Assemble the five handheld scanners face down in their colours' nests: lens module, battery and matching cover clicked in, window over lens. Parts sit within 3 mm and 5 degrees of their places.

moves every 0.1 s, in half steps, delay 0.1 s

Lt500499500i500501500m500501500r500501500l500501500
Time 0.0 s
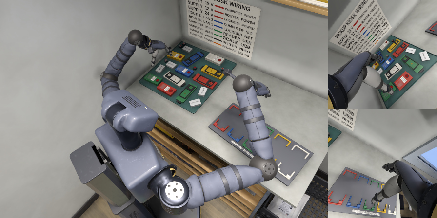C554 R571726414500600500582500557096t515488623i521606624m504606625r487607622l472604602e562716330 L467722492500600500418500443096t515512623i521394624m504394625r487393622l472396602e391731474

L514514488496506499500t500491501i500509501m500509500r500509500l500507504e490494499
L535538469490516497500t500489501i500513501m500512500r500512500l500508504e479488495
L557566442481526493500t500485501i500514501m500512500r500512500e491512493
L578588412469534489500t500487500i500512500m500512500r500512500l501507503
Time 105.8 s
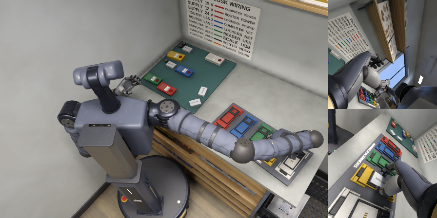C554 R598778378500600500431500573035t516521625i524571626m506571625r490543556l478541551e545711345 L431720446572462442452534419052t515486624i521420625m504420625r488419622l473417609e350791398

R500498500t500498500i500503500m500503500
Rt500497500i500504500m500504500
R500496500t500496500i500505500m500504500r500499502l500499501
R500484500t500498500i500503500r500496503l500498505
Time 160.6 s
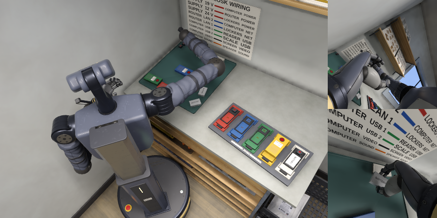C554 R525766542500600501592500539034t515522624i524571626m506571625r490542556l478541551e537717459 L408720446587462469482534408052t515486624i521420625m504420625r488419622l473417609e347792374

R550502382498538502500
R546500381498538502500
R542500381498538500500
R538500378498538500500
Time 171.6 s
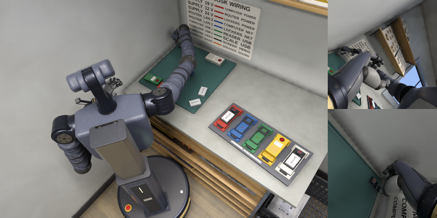C554 R490777592527591532423500564016t515525624i515569625m506543574r490540566l478539559e502729485 L408720446587462469482534408052t515486624i521420625m504420625r488419622l473417609e347792374

hold
hold
R501510496
R501520494500498500500
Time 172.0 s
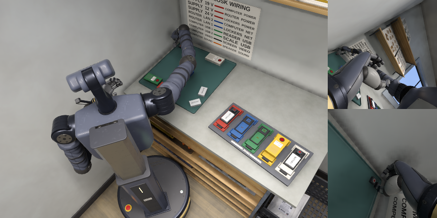C554 R490777592527591532423500564016t515525624i515569625m506543574r490540566l478539559e502729485 L408720446587462469482534408052t515486624i521420625m504420625r488419622l473417609e347792374

R501526496
R500528498
R500524500
R500518500
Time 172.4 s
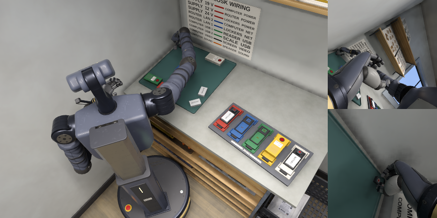C554 R490783591527591533422500563016t515525624i515569625m506543574r490540566l478539559e501732484 L408720446587462469482534408052t515486624i521420625m504420625r488419622l473417609e347792374

R500510500
hold
R500500500
Rt500505500i500497500
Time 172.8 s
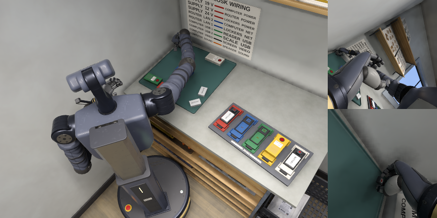C554 R490785592527591533422500563016t515525624i515569625m506543574r490540566l478539559e500733484 L408720446587462469482534408052t515486624i521420625m504420625r488419622l473417609e347792374

Ri500491500
Rt500505500
Rt500504500i500496500
Rt500503499
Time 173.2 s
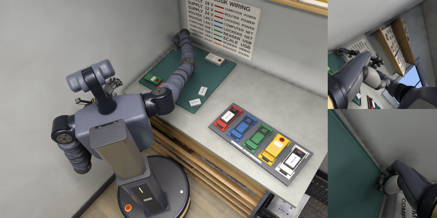C554 R490785592527591533422500563009t515528625i515563626m506543574r490540566l478539559e500733484 L408720446587462469482534408052t515486624i521420625m504420625r488419622l473417609e347792374

Rt501509498i501493498m500500498r500500498l501500499
Rt501514496i502487496m500500497r500500497l501500497
Rt501515496i502485495m500500497
Rt501516495i502484494m500500497r500500497
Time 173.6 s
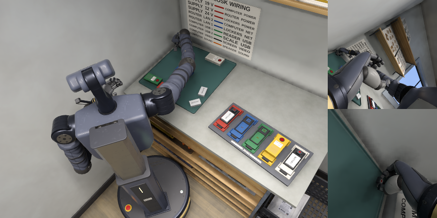C554 R490785592527591533422500563007t515530624i516562625m506544572r490540564l479539558e500733484 L408720446587462469482534408052t515486624i521420625m504420625r488419622l473417609e347792374

Ri502484495m500500497r500500497l501500498
Rm500500497l501501498
Rm500500497r500500497l500501498
Rm500500497l500500498
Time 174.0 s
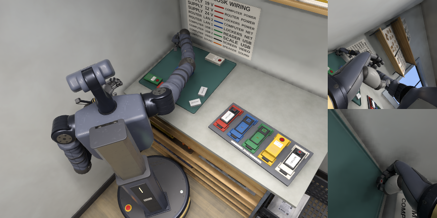C554 R490785592527591533422500563007t515531624i515562625m506544568r490540560l479540555e500733484 L408720446587462469482534408052t515486624i521420625m504420625r488419622l473417609e347792374

R500496500m500500497r500501497l500500498
R500480500
R502458498m500500497r500501498l500501498
R510434489500506500500
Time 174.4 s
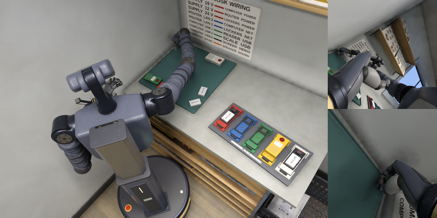C554 R490782592527591533422500563007t515531624i515562625m506544566r490541558l479540553e501732484 L408720446587462469482534408052t515486624i521420625m504420625r488419622l473417609e347792374

R521424481500514500500e556472476
R543436466500526502500m500501499r499501499l500501499e572476464
R562458451500538502500e582482454
R578480439500548500500
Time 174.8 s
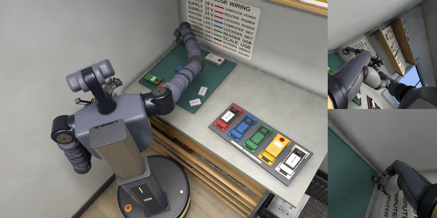C554 R497768586531591529432500574007t515531624i515562625m506544563r490542557l478541551e512727480 L408720446587462469482534408052t515486624i521420625m504420625r488419622l473417609e347792374

R588496428500554500500
R590500424500556502500
R590500422500558502500
R588500422498558500500
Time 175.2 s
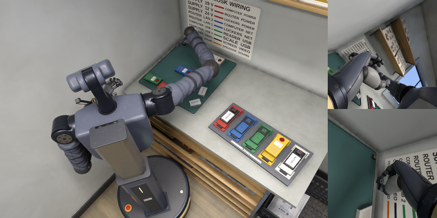C554 R519767567541591512472499596008t515531624i515562625m506545563r490542556l478542551e533724463 L408720446587462469482534408052t515486624i521420625m504420625r488419622l473417609e347792374

R587500420498558500500
R585500418498558500500
R584500413498558502500
R580500411500558502500
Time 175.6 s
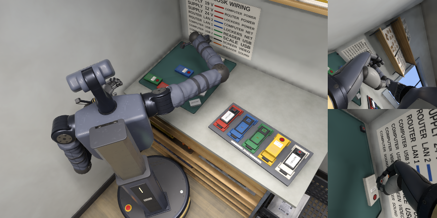C554 R536767551542590496510500600008t515531624i515562625m506545563r490542556l478542551e540721454 L408720446587462469482534408052t515486624i521420625m504420625r488419622l473417609e347792374

R576498408500560500500
R573500404498560500500
R569500401498558502500
R564500396498558502500
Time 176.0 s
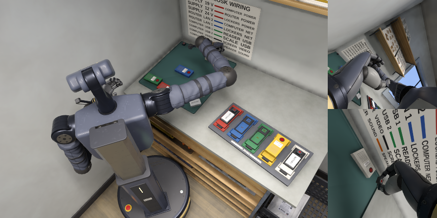C554 R552767529537591479551499586008t515531624i515562625m506545563r490542556l478542551e546715443 L408720446587462469482534408052t515486624i521420625m504420625r488419622l473417609e347792374

R558500393498558500500
R553500391498558502500
R547500388498560502500
R541502385498560502500e509470451
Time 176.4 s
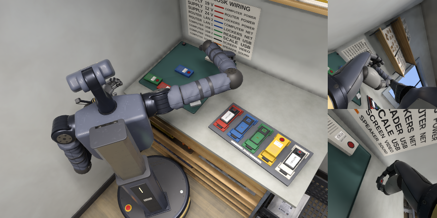C554 R564766505524591466582499557008t515531624i515562625m506545563r490542556l478542551e550707431 L408720446587462469482534408052t515486624i521420625m504420625r488419622l473417609e347792374

R537502384498558502500
R534500382498558502500
R528500379498558502500
R524500380498558502500
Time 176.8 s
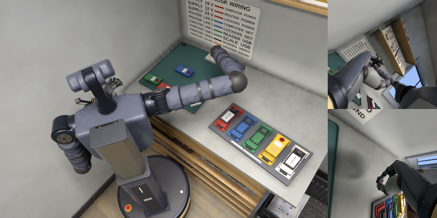C554 R572767479508591459599499516008t515531624i515562625m506545563r490542556l478542551e551700419 L408720446587462469482534408052t515486624i521420625m504420625r488419622l473417609e347792374

R520500380498560502500e496472443
R516502379500560502500e493474436
R514502377500558502500e489472436
R512502376499558504500e487476437
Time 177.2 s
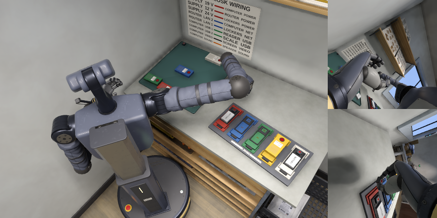C554 R575767453490591460596499473008t515531624i515562625m506545563r490542556l478542551e550692406 L408720446587462469482534408052t515486624i521420625m504420625r488419622l473417609e347792374

R512504380500556502500e486482441
R509514396498550502500
R506524416498540502500
R504524444500526502500
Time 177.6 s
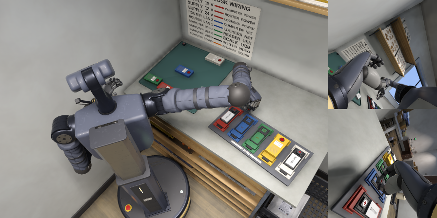C554 R577769428474591467579500438008t515531624i515562625m506545563r490542556l478542551e547688393 L408720446587462469482534408052t515486624i521420625m504420625r488419622l473417609e347792374

R503518468500516500500
R500508486
R499502496
hold
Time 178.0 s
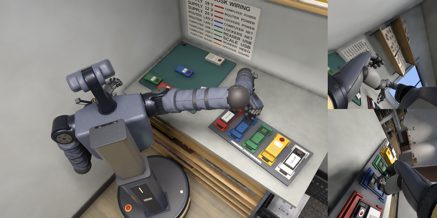C554 R577772422471591470572500430008t515531624i515562625m506545563r490542556l478542551e546688390 L408720446587462469482534408052t515486624i521420625m504420625r488419622l473417609e347792374

hold
R500510500
R502520500
R502522500
R500518500
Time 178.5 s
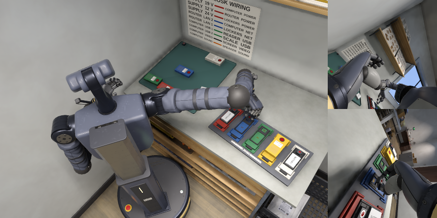C554 R577774422471591469572500430008t515531624i515562625m506545563r490542556l478542551e547688391 L408720446587462469482534408052t515486624i521420625m504420625r488419622l473417609e347792374

R500512500
R500508500
R500508500
R500506500
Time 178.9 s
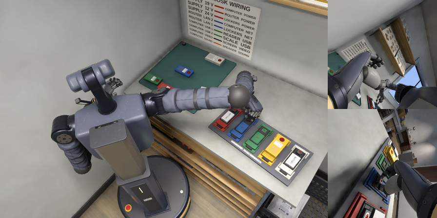C554 R577778422471591469572500430008t515531624i515562625m506545563r490542556l478542551e547689392 L408720446587462469482534408052t515486624i521420625m504420625r488419622l473417609e347792374

hold
R500506500
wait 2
R500502500t501508498i501492497
R500498500t501500500i500499500
Rt500498500i500501500
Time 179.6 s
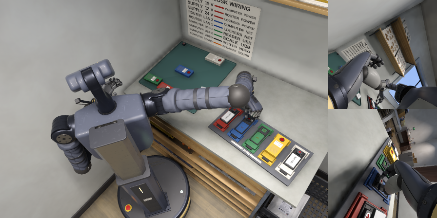C554 R577778422471591469572499430008t515531624i515562625m506545563r490542556l478542551e547689392 L408720446587462469482534408052t515486624i521420625m504420625r488419622l473417609e347792373

Rt500497500i500503500
R498498500t500497500i500504500
R500496500
R500488500t500499500m500500502r500499502l500499501
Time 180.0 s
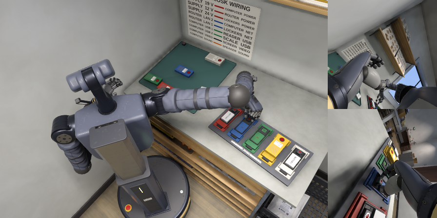C554 R577778422471591469572500430013t515527624i515565625m506545563r490542556l478542551e547689392 L408720446587462469482534408052t515486624i521420625m504420625r488419622l473417609e347792374

R500478498502502500500i500501500m500500506r501497503l501497503
R501478496509502491500m500499505r500499506l501498505e489492468
R501486490519500483500m500499507
R502492484524500477500m500500504r500500504l500500502
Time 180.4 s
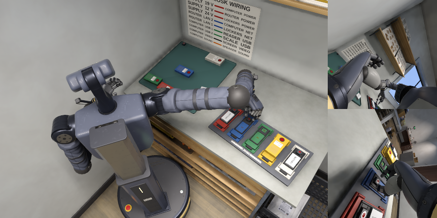C554 R578774422475593474571500430014t515526624i515568626m506544568r490540561l479539555e545687386 L408720446587462469482534408052t515486624i521420625m504420625r488419622l473417609e347792374

R505496482526500476500m500501503r500500502l500500502
R505498482526500476500m500500502r500500502
R504500484524500477500m500500502r500500502
R504504486519500483500r500500502l500500502
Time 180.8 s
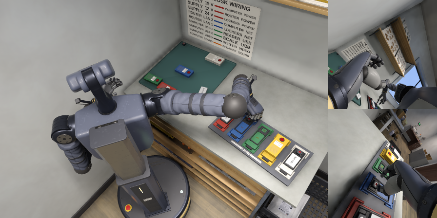C554 R579773419490599490571500430015t515526624i515568626m506544572r490540563l478539557e540685376 L408720446587462469482534408052t515486624i521420625m504420625r488419622l473417609e347792374

R503508490512500490500m500500502r500500502
R503512496505500495500
R502514500l501500501
R500518500
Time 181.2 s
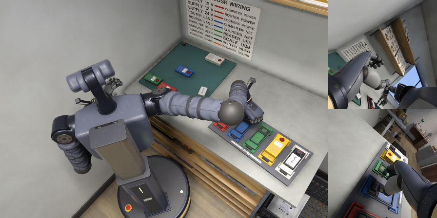C554 R580775417500600500571500430014t515526624i515568626m507544574r490540566l478539559e537685371 L408720446587462469482534408052t515486624i521420625m504420625r488419622l473417609e347792374

R498522498t501499500
R500530498
R502534500
R502536500
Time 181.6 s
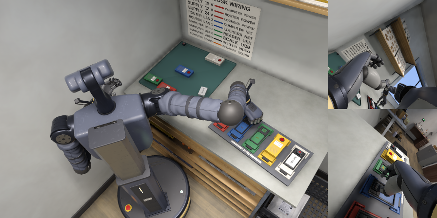C554 R580776418500600502572501430013t515527623i515568626m507544574r490540566l479539559e538686371 L407720446587462469483534408052t515486624i521420625m504420625r488419622l473417609e347792374

Rt500497502
R504534499
hold
R504530499t499495503
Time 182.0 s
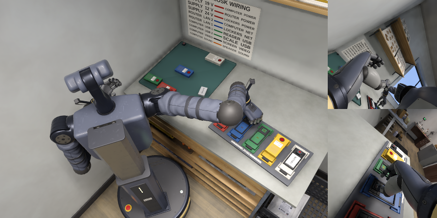C554 R580776418500600502572502430013t515528623i515568626m507544574r490540566l479539559e538686371 L407720446587462469483534408052t515486624i521420625m504420625r488419622l473417609e347792373

R504508499e504504503
R504482499t499493503i500502500
R502456500t499492502
R498440500t500498500
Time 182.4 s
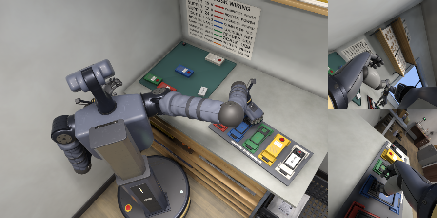C554 R581774417499600501571501430018t515523626i515569626m507544574r490540566l479539559e536684369 L409720446587462469482534408052t515486624i521420625m504420625r488419622l473417609e347792374

R494458499t501502499
hold
R504502501t500502499
hold
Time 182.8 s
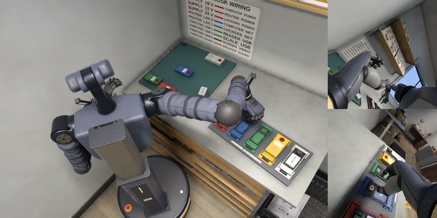C554 R580766417500600500571500430019t515523625i515570626m507544574r490540566l479539559e535682369 L408720446587462469482534408052t515486624i521420625m504420625r488419622l473417609e347792374

hold
hold
R498498500
hold
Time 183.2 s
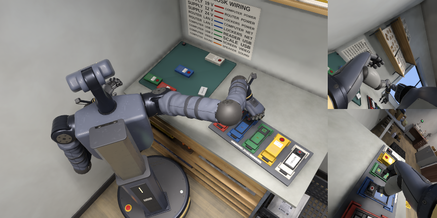C554 R580766417500600500572500430018t515524625i515570626m507544574r490540566l479539559e535682369 L408720446587462469482534408052t515486624i521420625m504420625r488419622l473417609e347792374

hold
hold
B500500501
B500500509
B500500525
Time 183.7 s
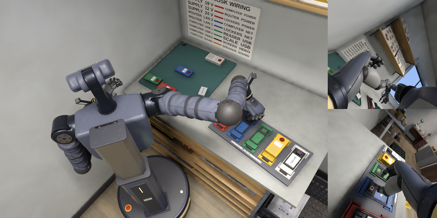C554 R580766418500600500572500430018t515524625i515570626m507544574r490540566l479539559e535682370 L408720446587462470483534408052t515486624i521420625m504420625r488419622l473417609e347792373

R500500502 B500500543
R497500504 B500500556
B500500563
R498500502 L498500500 B500500565
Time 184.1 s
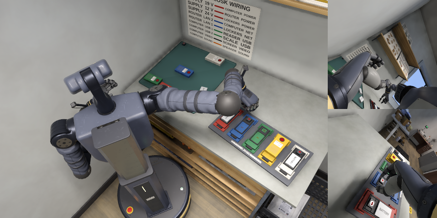C554 R573767440500600500581500441018t515524625i515570626m507544574r490540566l479539559e535682388 L399720444591462482495534406052t515486624i521420625m504420625r488419622l473417609e349792362

B500500563
B500500554
B500500541
R502500498 B500500524
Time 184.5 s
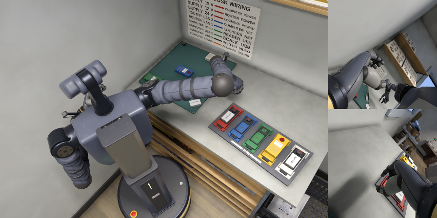C554 R561767464500600500589500455018t515524625i515570626m507544574r490540566l479539559e533682404 L389720439592462497511534407052t515486624i521420625m504420625r488419622l473417609e352792352

hold
R503500496 L502500500
hold
L500500500
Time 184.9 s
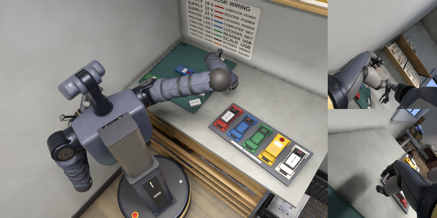C554 R558767469500600500591500458018t515524625i515570626m507544574r490540566l479539559e532682408 L386720438593462501515534407052t515486624i521420625m504420625r488419622l473417609e353792349

hold
hold
R500500512500494500500
R502500529500486500500
